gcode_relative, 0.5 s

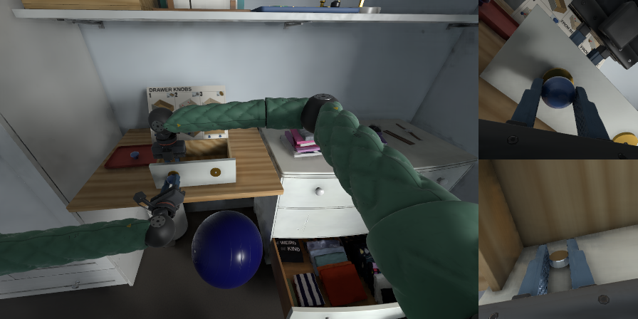R 778 67 68, 0 0 -100, -14 -99 0, 22. L 717 77 66, 99 -16 1, -14 -84 52, 37. Base. Camera 149 -21 533, 78 -22 -58, -27 -96 0

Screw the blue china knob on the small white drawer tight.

T1 G91 G1 X0.0 Y0.0 Z0.0 A0.0 B0.0 C0.0 S0.0
T2 G91 G1 X0.0 Y-0.1 Z0.4 A58.5 B-7.2 C-3.9 S1.1
